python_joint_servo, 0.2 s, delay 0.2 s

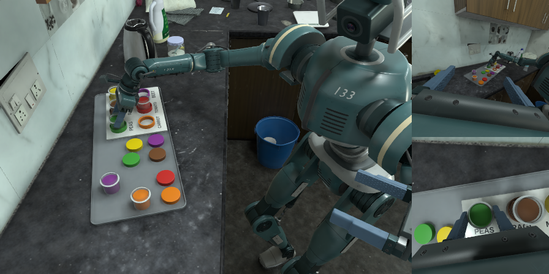R joints 49 55 -36 77 -125 75 17, 595 -459 915, 47 -6 -88, -13 -99 0, 55. L joints 19 48 42 118 -57 86 -30, 346 316 1240, 47 -88 -7, -88 -45 -16, 110. Torso joints 386. Base. Camera 682 512 1652, -30 -68 -67, -91 42 -1
right.servo_j([0.850, 0.952, -0.630, 1.349, -2.175, 1.304, 0.293])
right.gripper.move(0.055)
left.servo_j([0.334, 0.845, 0.733, 2.059, -0.994, 1.498, -0.522])
left.gripper.move(0.110)
torso.move(0.386)
base.move(0.000, 0.000, 0.000)

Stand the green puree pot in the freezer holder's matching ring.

right.servo_j([0.849, 0.953, -0.630, 1.350, -2.175, 1.303, 0.294])
right.gripper.move(0.068)
